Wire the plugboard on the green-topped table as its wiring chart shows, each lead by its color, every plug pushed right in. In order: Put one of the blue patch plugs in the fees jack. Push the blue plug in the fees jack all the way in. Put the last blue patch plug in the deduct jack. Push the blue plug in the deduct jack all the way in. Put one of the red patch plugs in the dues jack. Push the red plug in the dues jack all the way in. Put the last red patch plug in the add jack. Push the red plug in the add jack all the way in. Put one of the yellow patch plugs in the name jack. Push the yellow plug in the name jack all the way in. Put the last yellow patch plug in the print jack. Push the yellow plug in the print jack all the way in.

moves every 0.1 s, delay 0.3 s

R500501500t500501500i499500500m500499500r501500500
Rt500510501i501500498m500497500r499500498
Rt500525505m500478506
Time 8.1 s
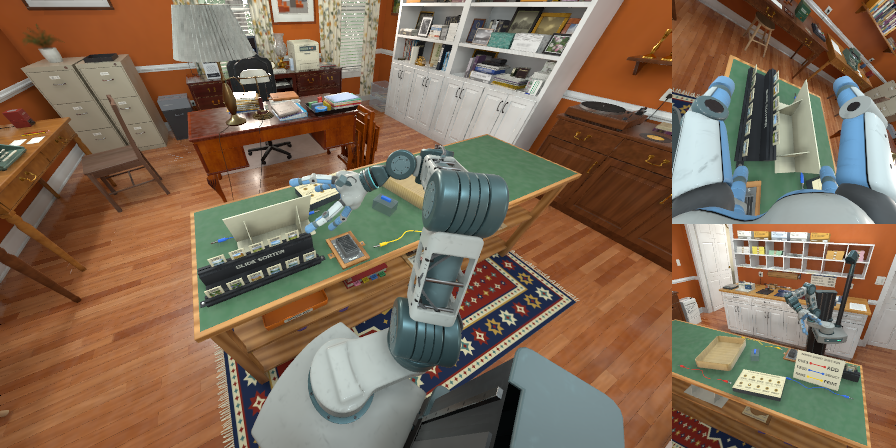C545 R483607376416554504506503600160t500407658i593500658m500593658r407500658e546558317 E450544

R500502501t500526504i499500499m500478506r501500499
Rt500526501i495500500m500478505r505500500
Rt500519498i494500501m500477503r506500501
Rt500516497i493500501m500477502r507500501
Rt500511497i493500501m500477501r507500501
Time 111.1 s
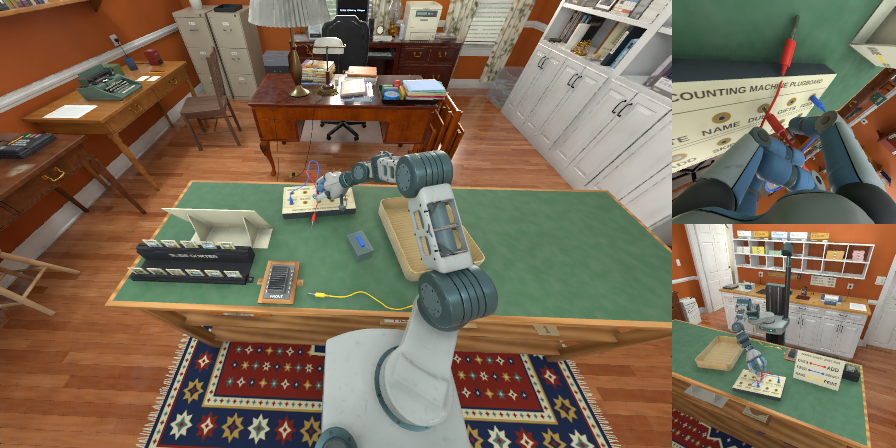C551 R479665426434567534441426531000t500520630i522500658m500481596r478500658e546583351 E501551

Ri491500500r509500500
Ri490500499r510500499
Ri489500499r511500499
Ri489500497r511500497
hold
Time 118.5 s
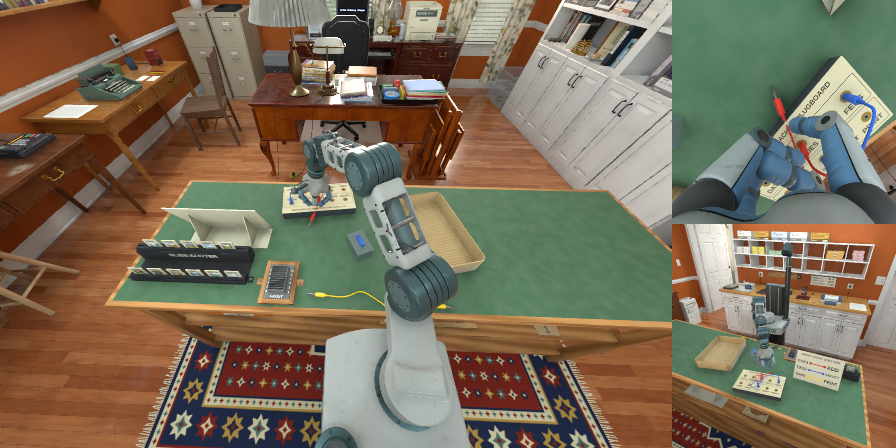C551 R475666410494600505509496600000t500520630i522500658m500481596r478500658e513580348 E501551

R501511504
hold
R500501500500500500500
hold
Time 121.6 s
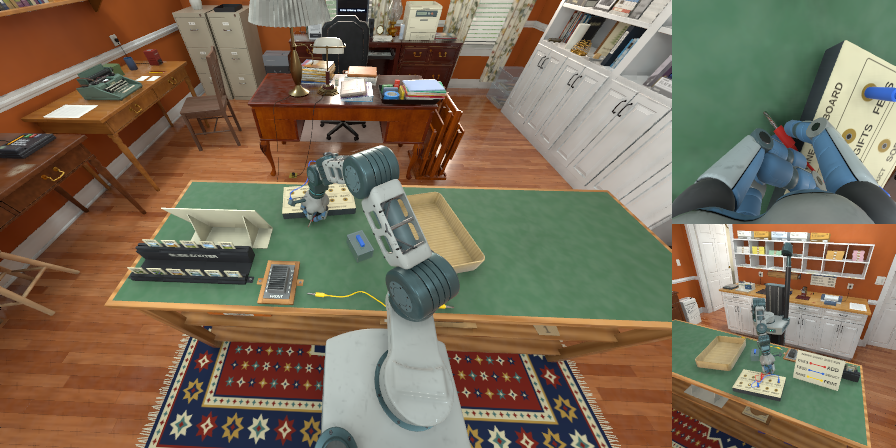C551 R473683407482598512534495594000t500523628i514500660m500483595r486500660e517580349 E501551

hold
hold
R500500499
R500497499
R500492497
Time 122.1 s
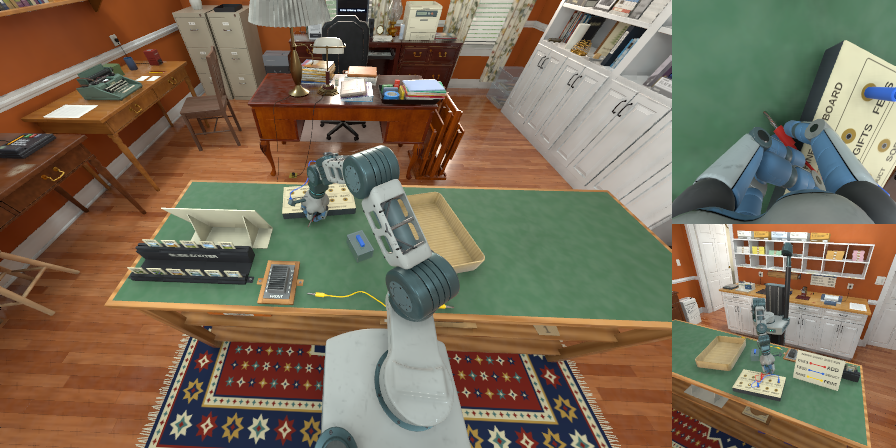C551 R473683407482598512534495594000t500521629i513500660m500481595r486500661e517580349 E501551

R500488496
R500486496
R500488497
R500493498
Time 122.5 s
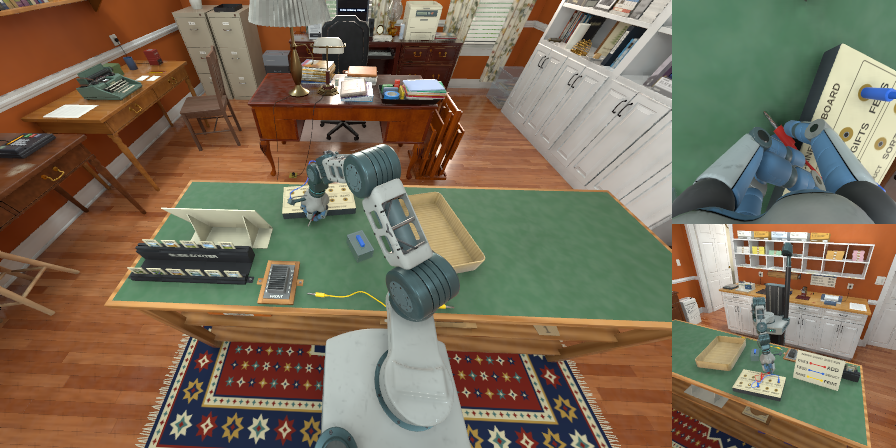C551 R473679406482598512534495594000t500521629i513500660m500481595r486500661e517578347 E501551

hold
hold
R500501500
hold
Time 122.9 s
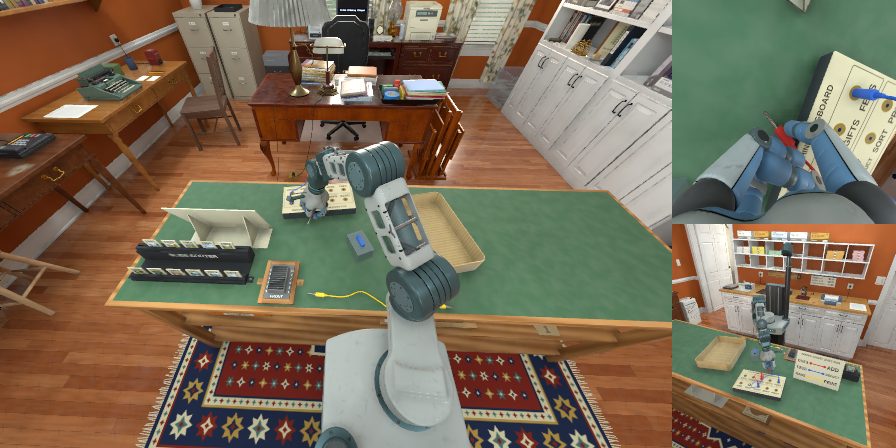C551 R473676405482598512534495594000t500521629i513500660m500481595r486500661e518576346 E501551

R504497500501500500500e507497496
R511490500504500499500
R522482501507499497500
R529475503511498496500
R536473509515498495500
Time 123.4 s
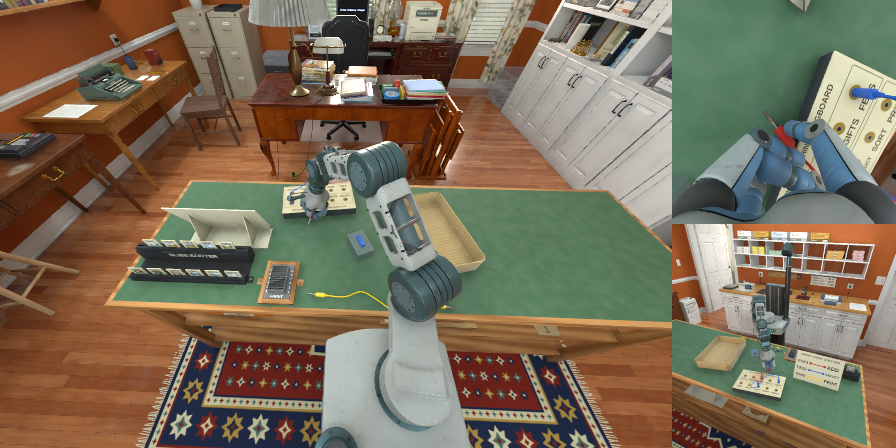C551 R475674405482597514534493594000t500521629i513500660m500481595r486500661e520574344 E501551

R542473516519497494500
R542477524522496492500
R539483532525496491500
R530491538527496490500
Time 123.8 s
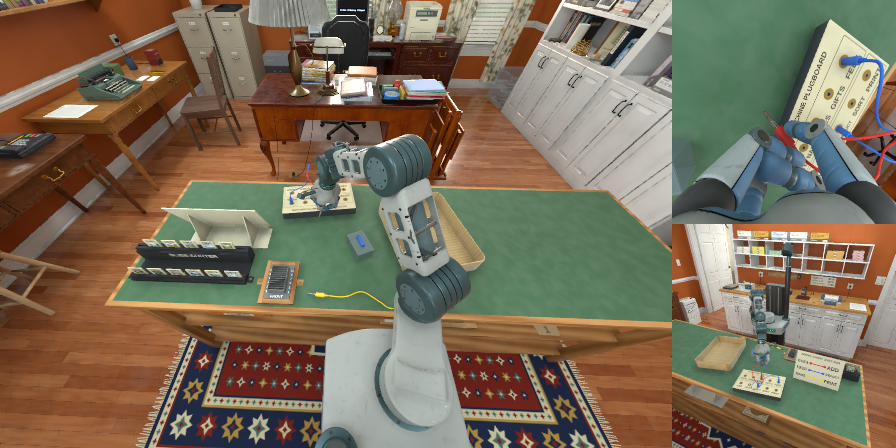C551 R487664408487595530531476592000t500521629i513500660m500481595r486500661e526567337 E501551

R521498542528496489500
R512502544528495489500
R508503544528494489500
R506505541526494490500
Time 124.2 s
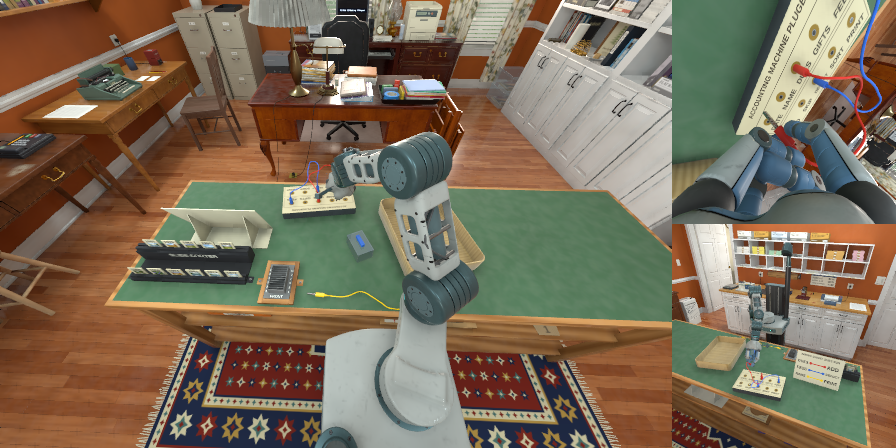C551 R503657425496576564519437576000t500521629i513500660m500481595r486500661e531565333 E501551

R505507535523494491500
R504512524517496494500
R502518512509498497500
R500518504
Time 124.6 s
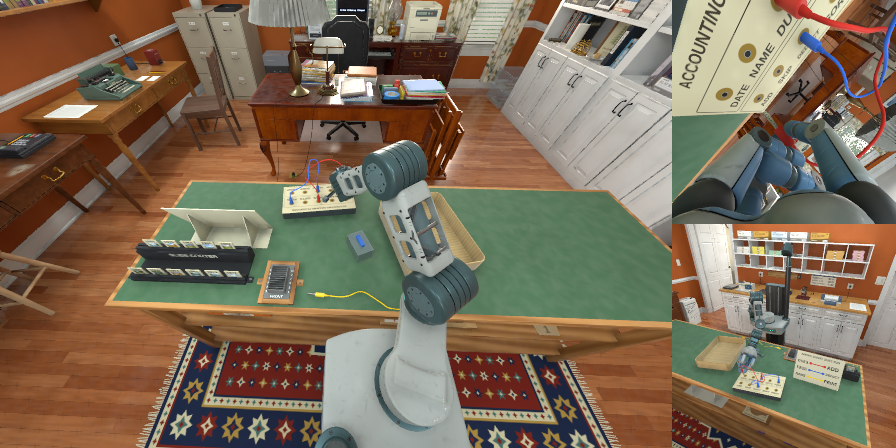C551 R506657441499553585504415553000t500521629i513500660m500481595r486500661e526572339 E501551

hold
R499503500501500500500
hold
R499502499
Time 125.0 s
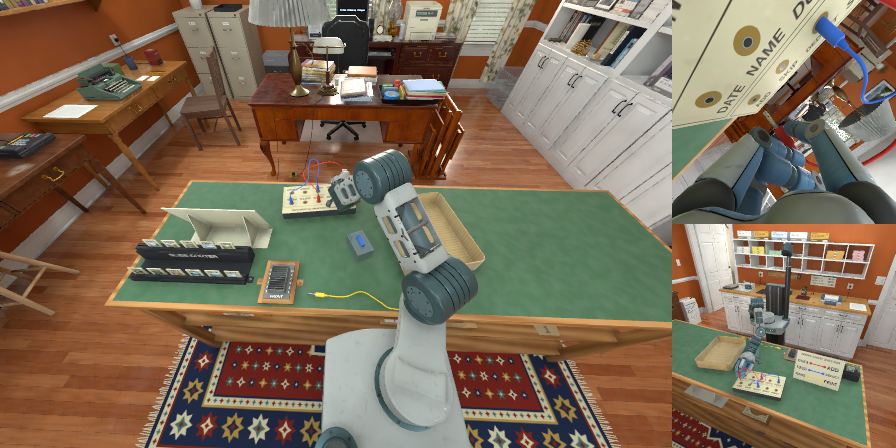C551 R507663446498543590499410543000t500521629i513500660m500481595r486500661e523581346 E501551

R500503499
R500508499
R500514500500500499500
R500514500
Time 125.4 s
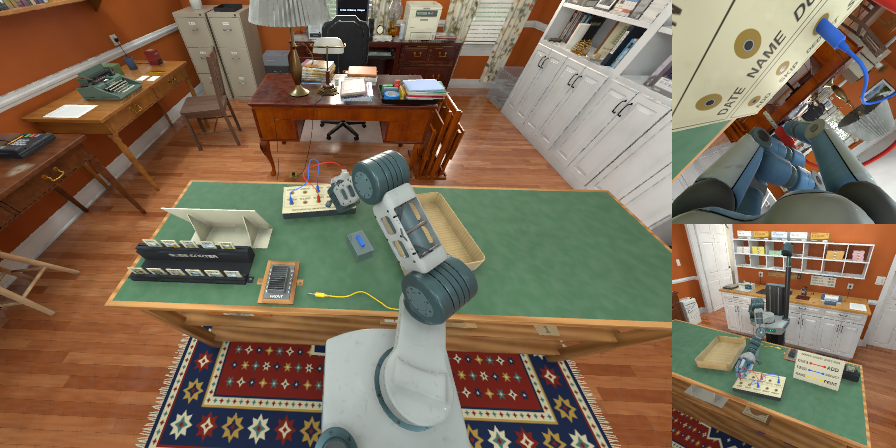C551 R507663446498542591499409542000t500521629i513500660m500481595r486500661e522581346 E501551

R500511500
R501508500
R501509500
R500509500
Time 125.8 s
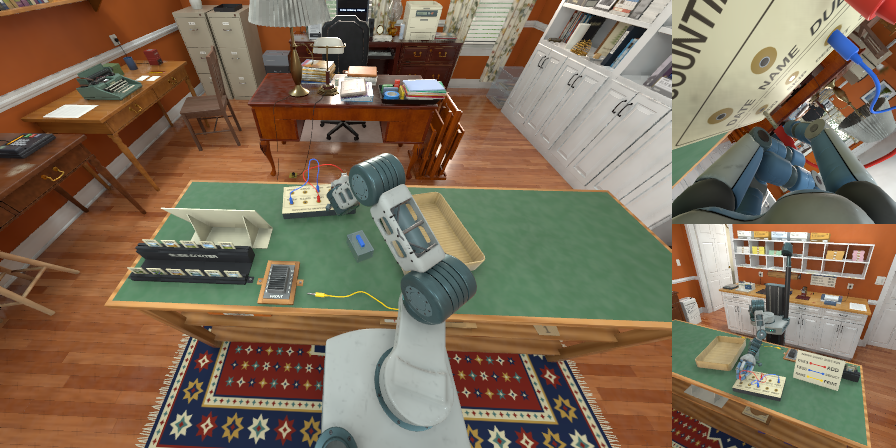C551 R507667446499542591498409542000t500521629i513500660m500481595r486500661e521584347 E501551

R500508500
hold
hold
R500502499500500500500
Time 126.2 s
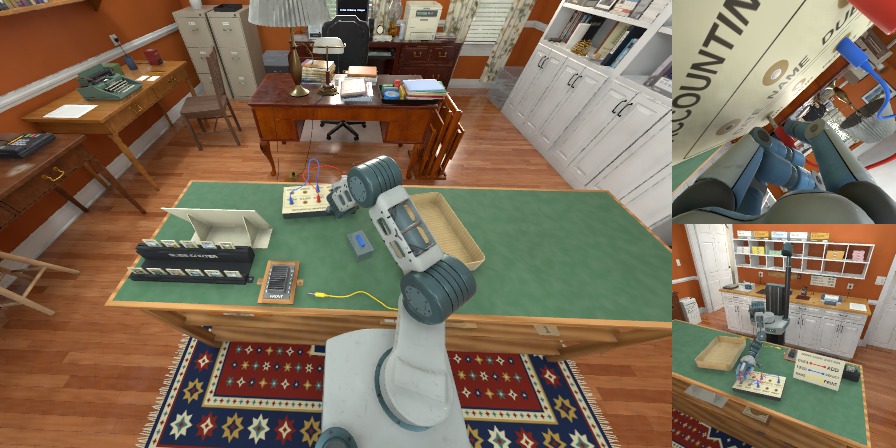C551 R507670446499542591498409542000t500521629i513500660m500481595r486500661e520586349 E501551

hold
hold
hold
Ri509500500m500495502r492500501
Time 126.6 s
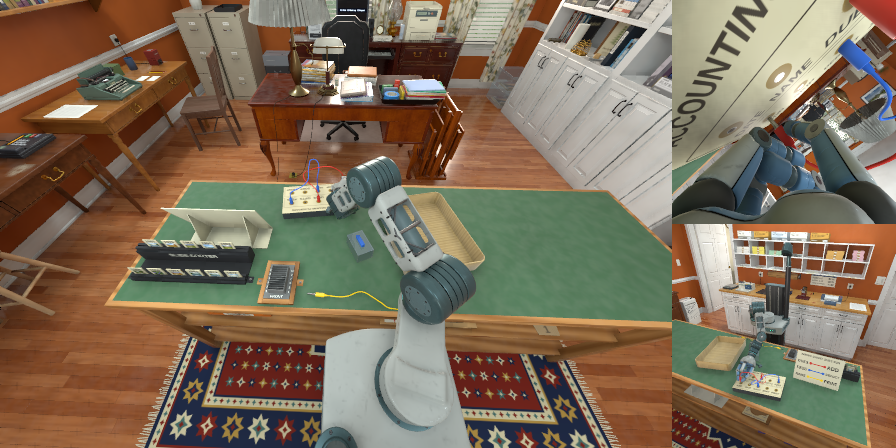C551 R507671446499542591498409542000t500521629i513500660m500481595r486500661e519587349 E501551

Rr491500500
Ri509500500r491500500
R500501501i507500500
Ri502500499r499500499
Ri500500498r501500498
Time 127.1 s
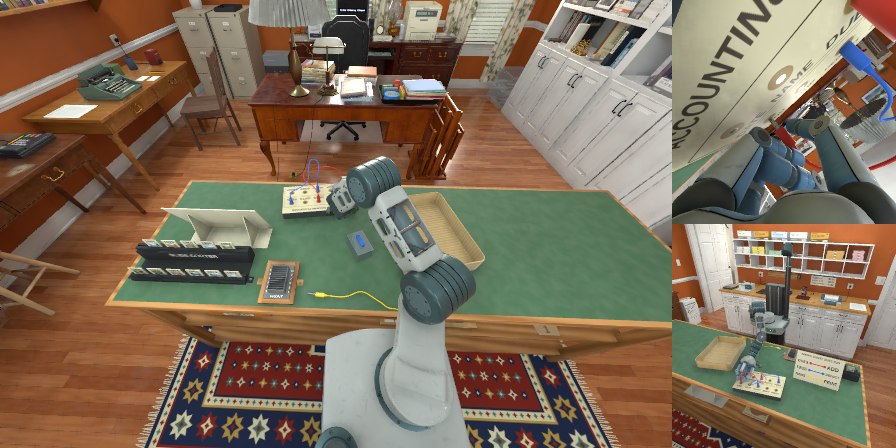C551 R507671445499542591498409542000t500521630i520500660m500481596r479500661e519587349 E501551

hold
Rr500500498
Ri500500499
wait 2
R500499498498500500500
R501496497494500500500
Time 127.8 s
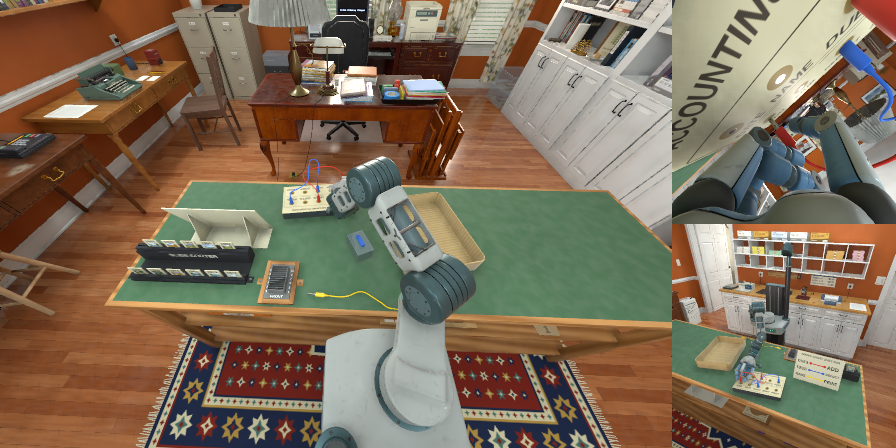C551 R507671446499542591498409542000t500521630i522500658m500481596r478500658e519587349 E501551

R502492500489500500500
R503488504484500501500
R502487507483500501500
R501488508485500501500
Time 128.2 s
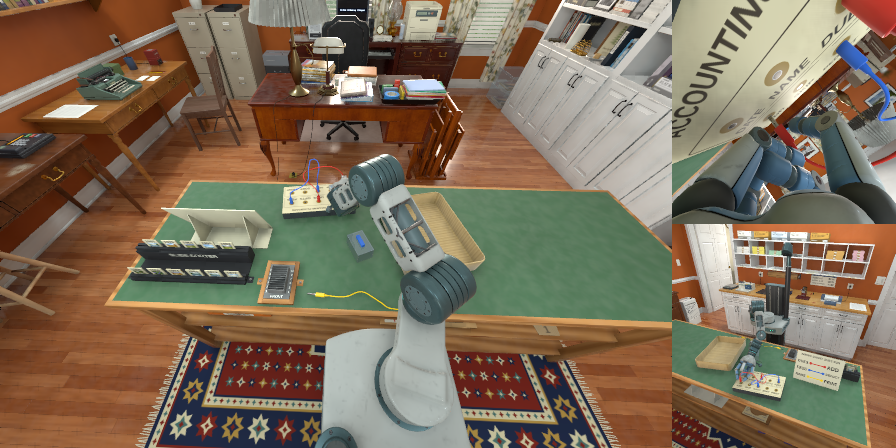C551 R507670445499547588498412547000t500521630i522500658m500481596r478500658e521585348 E501551

R500493507489500500500
R500497506
R500500503498500500500
hold
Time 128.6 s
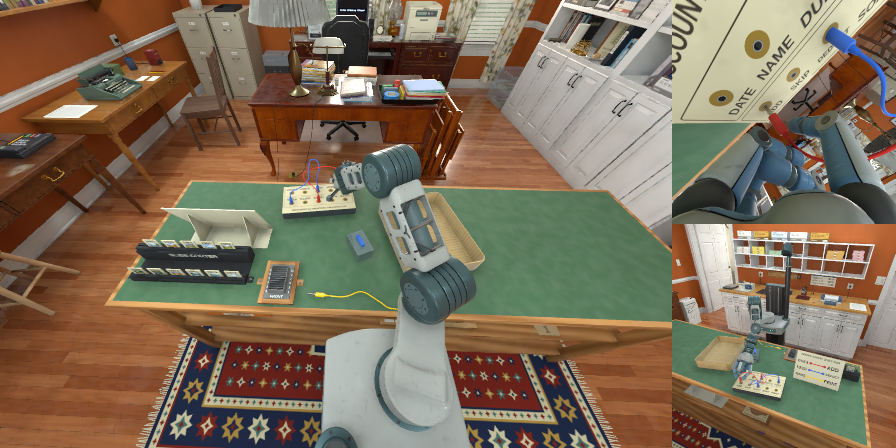C551 R508665448499566575499425566000t500521630i522500658m500481596r478500658e528577347 E501551

hold
hold
R498501498
R497500495
hold
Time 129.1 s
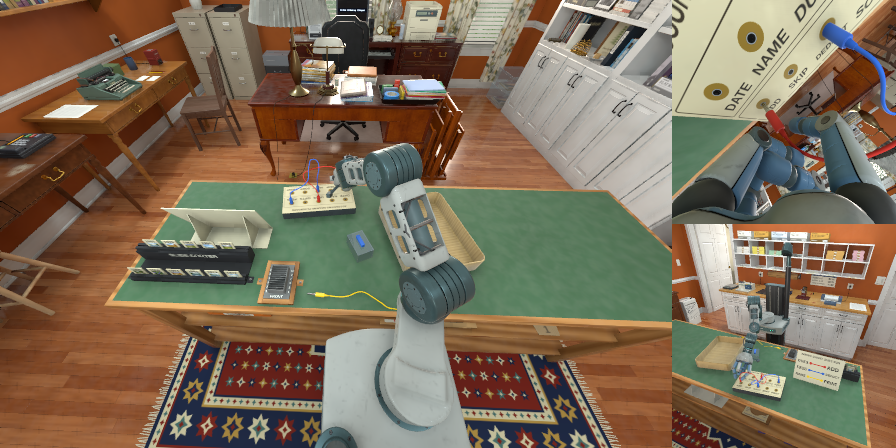C551 R508665448499567574499426567000t500521630i522500658m500481596r478500658e528577348 E501551

hold
hold
hold
hold
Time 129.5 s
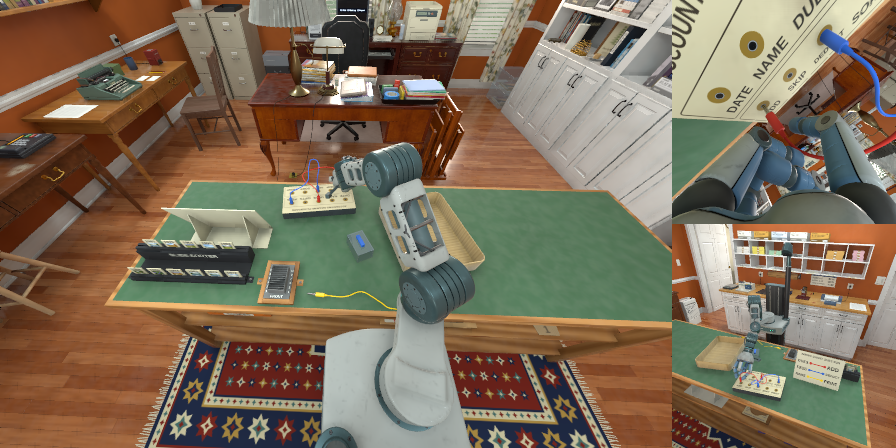C551 R507664447499567574499426567000t500521630i522500658m500481596r478500658e527577347 E501551

Ri490500499r510500499
hold
Ri490500499r511500499
Ri489500497r511500497
hold
Ri491500497r507500497
Ri487500495r511500495
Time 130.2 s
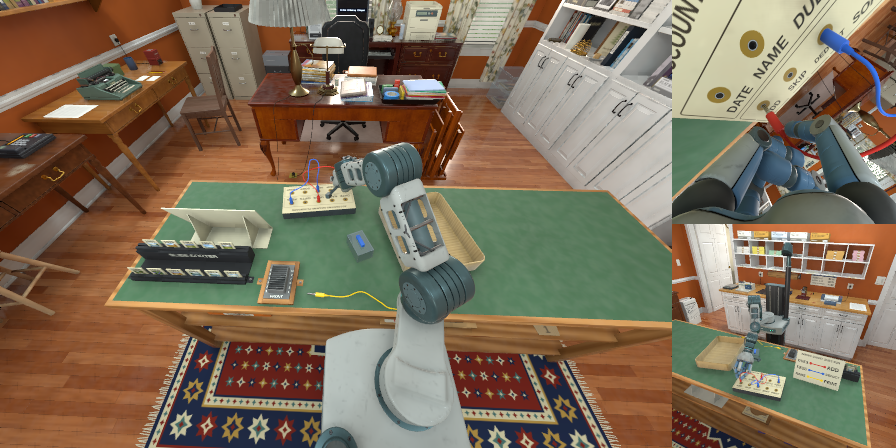C551 R507664447499567574499426567000t500521630i513500657m500481596r488500657e527577347 E501551

Ri485500493r515500492
Ri484500491r517500490
Ri481500489r519500489
hold
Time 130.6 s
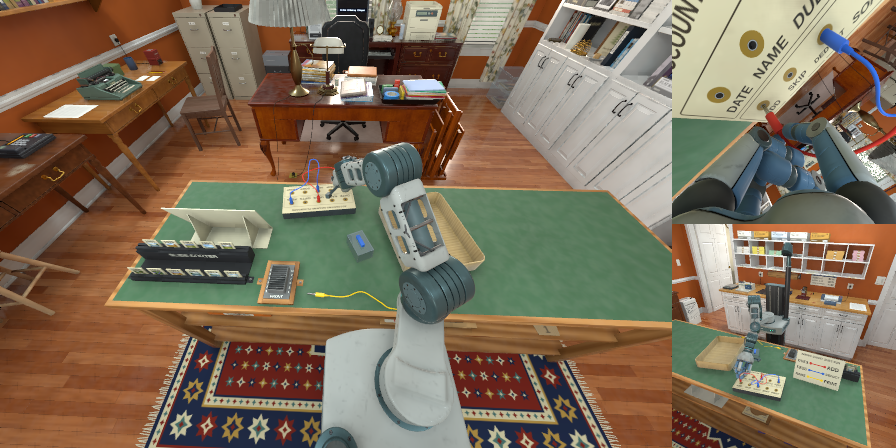C551 R507664447499567574499426567000t500521630i510500657m500481596r489500657e527577347 E501551

Ri481500488
hold
R500502499
hold
R500504499
R500506499
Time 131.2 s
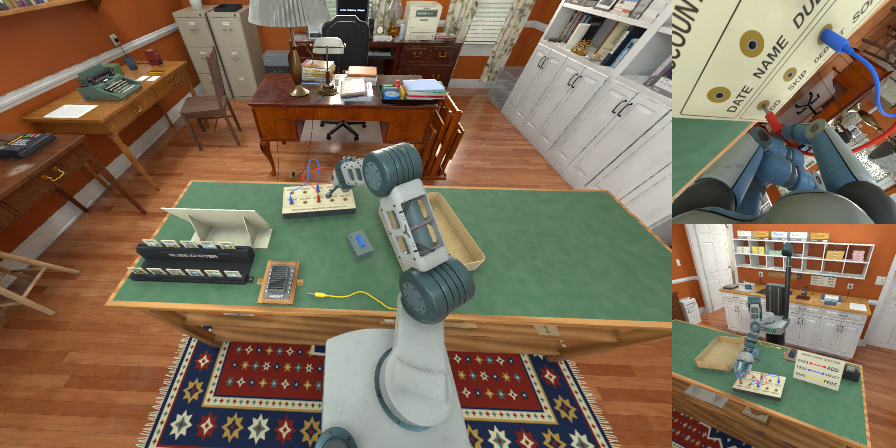C551 R507664447499567574499426567000t500521630i509500657m500481596r490500657e527577347 E501551

R500509499
R500511499
R500511500
R500512500
